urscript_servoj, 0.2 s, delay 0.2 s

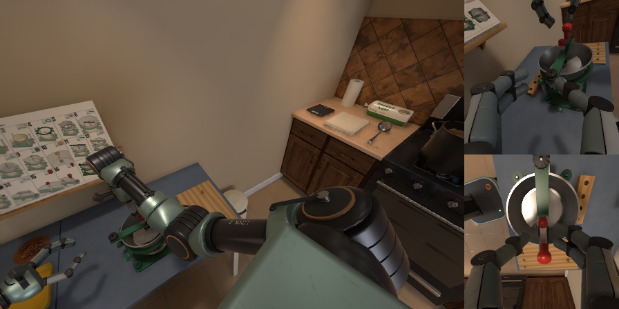R joints 47 -16 62 -11 -110 21, 622 -103 291, -1 0 -100, 97 -22 -1, 33, tips 0 -25 145, 12 24 146, -12 24 146. L joints 32 8 54 79 -78 -20, 642 96 265, 26 -91 -31, -93 -15 -33, 36, tips 0 27 145, 12 -26 147, -12 -26 147. Torso joints 892. Base. Head -48 40. Camera 112 -63 863, 51 -57 -64, -75 -66 0
servoj([0.8140, -0.2751, 1.0818, -0.1992, -1.9113, 0.3625]) # right
rq_move(189) # right
set_thumb([0.000, -0.025, 0.145]) # right
set_index([0.012, 0.024, 0.146]) # right
set_middle([-0.012, 0.024, 0.146]) # right
servoj([0.5644, 0.1358, 0.9458, 1.3719, -1.3661, -0.3460]) # left
rq_move(181) # left
set_thumb([0.000, 0.027, 0.145]) # left
set_index([0.012, -0.026, 0.147]) # left
set_middle([-0.012, -0.026, 0.147]) # left
set_torso([0.892])
set_base([0.000, 0.000, 0.0000])
set_head([-0.8440, 0.6983])

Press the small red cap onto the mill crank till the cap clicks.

servoj([0.8056, -0.2716, 1.0664, -0.1964, -1.8868, 0.3632]) # right
rq_move(188) # right
set_thumb([0.000, -0.026, 0.145]) # right
set_index([0.012, 0.025, 0.146]) # right
set_middle([-0.012, 0.025, 0.146]) # right
servoj([0.5626, 0.1360, 0.9472, 1.3723, -1.3661, -0.3462]) # left
rq_move(182) # left
set_base([0.000, 0.000, 0.0004])
